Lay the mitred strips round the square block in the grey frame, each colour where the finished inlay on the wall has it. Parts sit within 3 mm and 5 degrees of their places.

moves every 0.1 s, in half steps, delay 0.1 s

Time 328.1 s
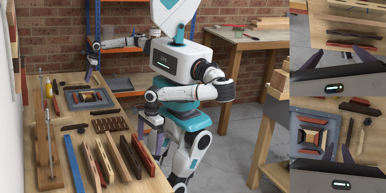C525 R407722779472596493466497594034e500646785 L516711560500600500443500582128e584624535

R455516600500498519500e484514494
R457516595500498519500e475516490
R460516585501498516500e467516486
R471512562500500512500
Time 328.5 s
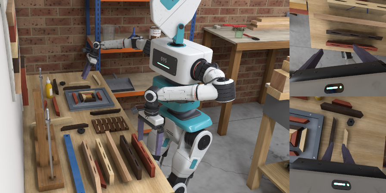C525 R397726800460591491465494594034e496649784 L516711560500600500443500582128e584624535

R482508535503500508500
R493502514
R498500504
hold
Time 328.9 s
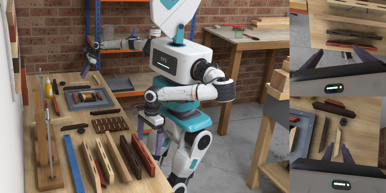C525 R394727807456589492465491593034e491651782 L516711560500600500443500582128e584624535

hold
R494514499
R489530498
R484540498
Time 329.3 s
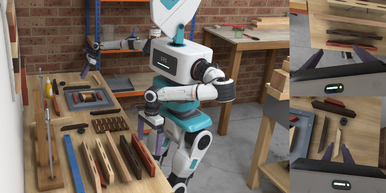C525 R394729807456589492465491593034e490651782 L516711560500600500443500582128e584624535

R483542499e466520481
R483530504e476546475
R488524500500500500466e485562474
R497520495e492544481
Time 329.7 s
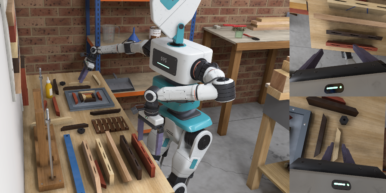C525 R390738807456590492465491593034e483660776 L516711560500600500443500582128e584624535

R497510495e497516492
hold
hold
hold
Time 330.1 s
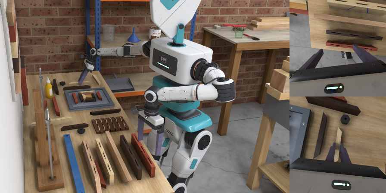C525 R390739806456590492465491593018e483662775 L516711560500600500443500582128e584624535

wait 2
R500486500
R502472499
R506454491500494500500
R516442480497484499500
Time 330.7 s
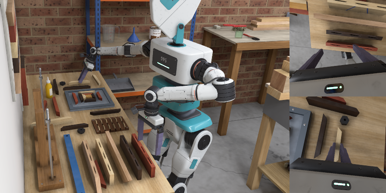C525 R390735806456590492465491593018e486660777 L516711560500600500443500582128e584624535

R537440457496466498500e541492519
R557444437496450498500e551508517
R568462425496440498500
R574482419496434498500
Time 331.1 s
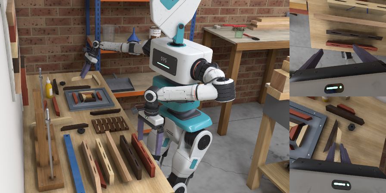C525 R397723798460590481445493583018e493659780 L516711560500600500443500582128e584624535

R574496416496434498500
R574502416497434495500e525510503
R573502414497432495500e519510500
R573504414497432495500e513504501
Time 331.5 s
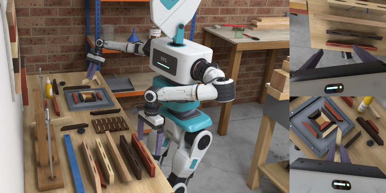C525 R415721778478590463409495542018e503661782 L516711560500600500443500582128e584624535

R574506416497434495500e511500502
R574510416498434494500e506500501
R571510418498436494500e503498501
R565508427500442496500e498498501
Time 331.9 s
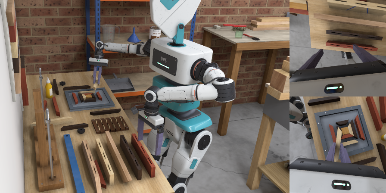C525 R431722760502590457400498493018e505661783 L516711560500600500443500582128e584624535

R546506449498460497500
R525504472498478497500
R511504488499490498500
R504502495
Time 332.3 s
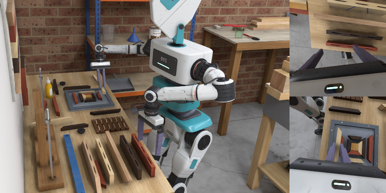C525 R440723750515590459406500467018e505661783 L516711560500600500443500582128e584624535

hold
hold
hold
hold
R498516501
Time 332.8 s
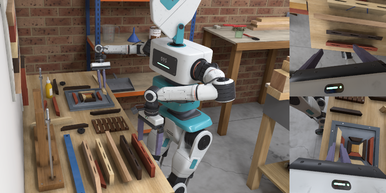C525 R440724750515590459406500467018e505661783 L516711560500600500443500582128e584624535

R498532501
R497538499e494512494
R494534499
R485524495
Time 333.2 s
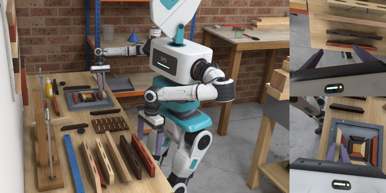C525 R439730750515590459406500467018e504662783 L516711560500600500443500582128e584624535

R478512493
R475504490
R476500492
R484500494
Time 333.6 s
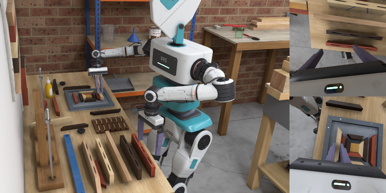C525 R435733748515590459406501467018e500661782 L516711560500600500443500582128e584624535

hold
R510500505
R523500509
R524512508
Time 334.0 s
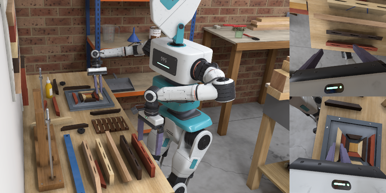C525 R435733749515590459406500467018e499661782 L516711560500600500443500582128e584624535

R518524505500498500515e513514499
R509520503
R503510501
hold
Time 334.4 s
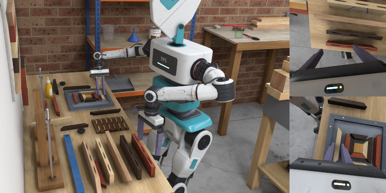C525 R438736750515590459406500466033e502663782 L516711560500600500443500582128e584624535

R500500500
hold
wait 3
R500488500
R499474498
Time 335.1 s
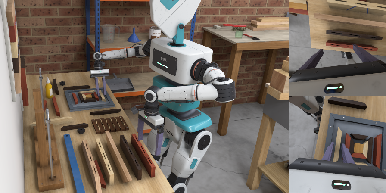C525 R438736750515590459406500466033e502663782 L516711560500600500443500582128e584624535

R498456489500496500500
R494444473503488501500e484486501
R485442440507474503500e457478497
R477450413510460505500e429450494
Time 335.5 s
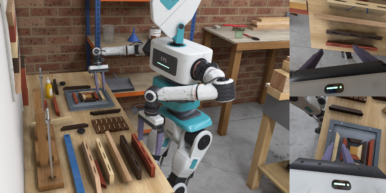C525 R436724743518591463410500457033e498659782 L516711560500600500443500582128e584624535

R473470396512452507500e406416487
R471488390510450508500e391400471
R474498386510448508500e385416448
R472500383509448511500e390438430
